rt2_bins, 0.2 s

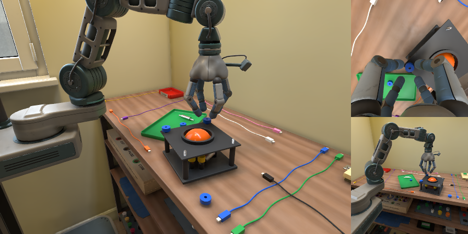R 493 -348 122, 0 0 -100, -97 25 0, 40, tips 0 -30 157, 29 0 157, 0 29 157, -29 0 157. Base. Camera 95 -787 345, 50 78 -38, 83 -55 -3

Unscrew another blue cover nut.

0 128 128 128 128 128 127 190 128 128 128 128 128 128 128 128 128 128 128 128 128 128 128
